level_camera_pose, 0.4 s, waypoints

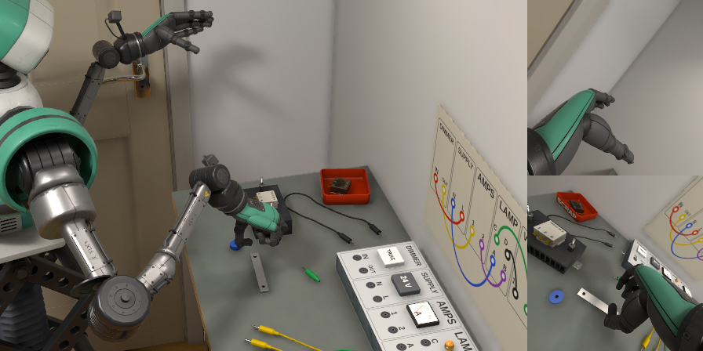R -10 1167 1421, -1 100 -1, 97 1 23, 17, tips 17 24 106, 17 69 107, 6 43 74, -10 40 66, -22 39 60. L -145 879 1840, 98 8 -20, -21 27 -94, 96, tips 15 12 123, 21 -106 124, 4 -106 125, -13 -107 122, -28 -104 102. Camera 1242, 0 57 82, 100 0 0
R498792605499600499597501523017t500500500i500500500m500500500r500500500l500500500 L464720710598508480479527406096t500500500i500500500m500500500r500500500l500500500

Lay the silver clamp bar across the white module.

R497812604499600499598501518017i500499500m500500501
